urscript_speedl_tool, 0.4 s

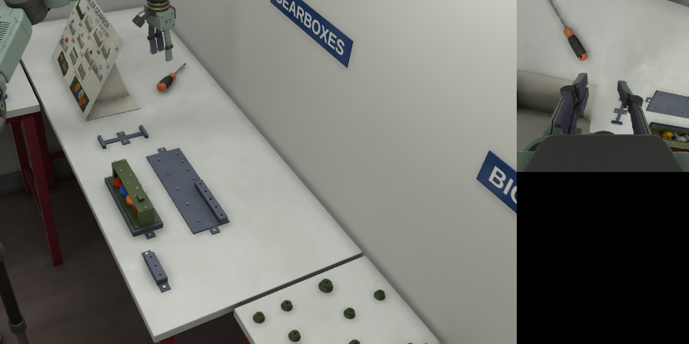R -208 925 1581, 6 100 4, 66 0 -75, 50. Base. Camera 1921, 6 66 75, 100 -9 0

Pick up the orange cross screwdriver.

speedl(in_tool([0.094, -0.113, 0.048, 0.06, 0.02, -0.71]), a=5)
rq_move(149)
set_base([0.000, 0.000, 0.000])
